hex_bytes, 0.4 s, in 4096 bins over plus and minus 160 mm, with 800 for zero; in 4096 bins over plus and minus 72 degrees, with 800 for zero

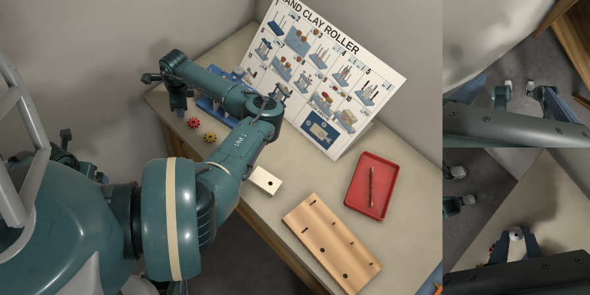R -97 961 612, 1 100 0, -9 0 100, 27. L -349 959 378, 2 99 17, 99 1 -13, 110. Base. Camera 981, 3 89 45, 100 -3 0

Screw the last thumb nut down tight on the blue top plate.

79B8305BA8017FF72DC8F800800800800800800000800800800
